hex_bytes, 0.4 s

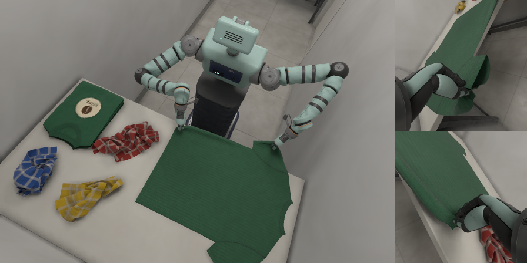R 15 1038 543, 0 100 0, -8 0 -100, 0, tips 16 35 102, 18 47 105, 7 45 105. L 510 1037 452, 0 100 0, 75 1 66, 0, tips 12 -31 105, 19 -41 105, 3 -39 105. Base. Camera 1898, 9 89 45, 99 -10 0

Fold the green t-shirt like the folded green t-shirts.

85E6FC804800800800FFF8008008008008008008008008008778FE7FD7EF81182AFFF800800800800800800800800800800800800
